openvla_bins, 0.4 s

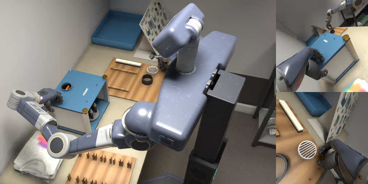R 149 -153 1847, 0 69 72, -14 -71 69, 19, tips 15 30 124, 24 63 125, 6 64 126, -10 41 59, -22 40 54. L -390 66 1395, 11 54 83, -53 74 -41, 34, tips 15 -22 124, 21 -71 126, 4 -71 125, -12 -72 121, -27 -73 109. Base. Camera 2055, 0 -69 -72

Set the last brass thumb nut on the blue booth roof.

115 109 101 128 121 118 10 127 128 129 128 128 128 128 128 128 127 128 127 128 128 127 128 128 128 128 128 128 92 128 128 128 127 128 128 128 128 129 128 128 128 128 128 128 128 128 128
